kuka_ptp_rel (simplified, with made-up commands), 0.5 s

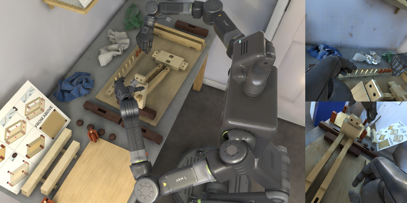R joints 92 62 -97 63 138 -78 -76, 498 -380 151, -9 16 -98, 30 94 13, 1, tips 15 34 123, 16 57 124, 6 43 73, -10 40 65, -21 39 59. L joints 64 27 -57 102 66 -48 69, 491 -83 240, -22 -80 -56, -97 26 0, 92, tips 15 7 124, 21 -100 125, 5 -100 125, -12 -101 122, -27 -99 105. Torso joints 287. Base. Camera 183 617 1223, 16 -53 -83, -97 -25 -3

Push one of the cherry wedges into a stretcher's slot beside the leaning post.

R: PTP_REL {A1 -2.91, A2 6.05, A3 -0.19, A4 0.28, A5 -1.02, A6 15.99, A7 19.84}
R: GRIP(8.1)
R: SET_thumb({thumb_x -0.4, thumb_y -3.8, thumb_z 1.0})
R: SET_index({index_x -1.2, index_y 4.4, index_z 1.0})
R: SET_middle({middle_x 0.1, middle_y -0.1, middle_z 1.2})
R: SET_ring({ring_x 0.1, ring_y -0.1, ring_z 1.2})
R: SET_little({little_x -0.1, little_y 0.0, little_z 1.1})
L: PTP_REL {A1 -0.04, A2 0.04, A3 0.01, A4 -0.04, A5 0.07, A6 0.05, A7 -0.10}
L: GRIP(92.0)
